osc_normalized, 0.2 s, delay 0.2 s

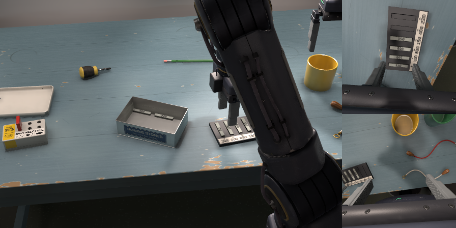R 435 37 1027, 0 0 -100, 0 -100 0, 110. L 380 289 882, 0 0 -100, -97 -23 0, 55. Camera -442 435 1557, 77 -1 -64, -3 -100 -2

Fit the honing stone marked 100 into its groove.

[0.000, 0.000, 0.000, 0.000, 0.000, 0.000, -1.00, -0.001, -0.001, 0.091, 0.000, 0.000, 0.000, -0.45]
